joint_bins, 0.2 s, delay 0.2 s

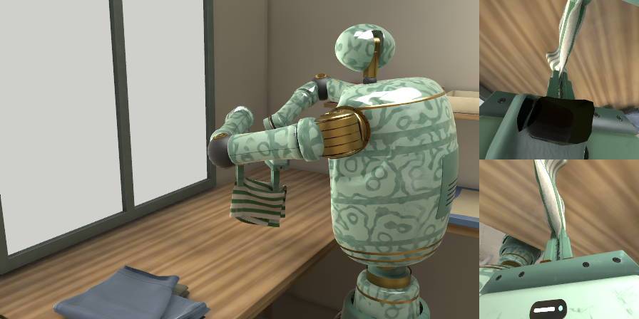R joints 110 24 -113 114 114 -81 67, 417 -76 171, 1 0 -100, 69 -72 1, 4. L joints 85 10 -77 84 116 -121 -23, 505 5 196, 1 -1 -100, -70 72 -1, 4. Torso joints 283. Base. Camera -359 1367 685, 52 -82 -25, -85 -53 -1

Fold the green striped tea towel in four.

129 111 126 128 126 127 146 0 119 145 133 152 122 130 132 0 127 128 128 128
